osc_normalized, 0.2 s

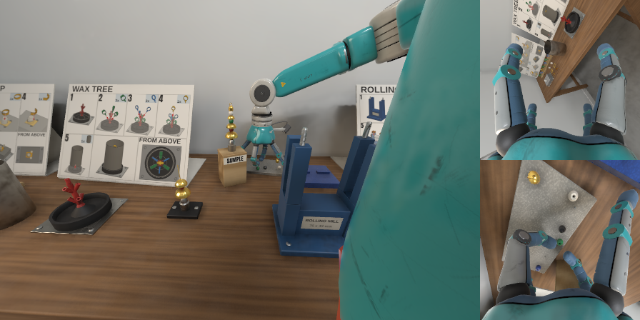R 380 -501 35, 0 0 -100, -18 98 0, 19, tips 0 -16 111, 92 0 112, 0 16 111, -92 0 112. L 387 241 323, 62 -54 -57, -78 -49 -38, 126, tips 0 73 123, 73 0 123, 0 -73 123, -73 0 123. Base. Head -53 26. Camera 132 -73 285, 55 -71 -44, -79 -61 0

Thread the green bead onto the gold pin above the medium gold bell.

[0.006, 0.007, -0.065, 0.000, 0.001, -0.011, 0.70, 0.000, 0.000, 0.000, 0.000, 0.000, 0.000, 0.000, 0.000, 0.000, 0.000, 0.000, 0.000, 0.000, 0.000, 0.000, 0.000, 0.000, 0.000, -1.00, 0.000, 0.000, 0.000, 0.000, 0.000, 0.000, 0.000, 0.000, 0.000, 0.000, 0.000, 0.000, 0.000, 0.000, 0.000, 0.000, 0.000]
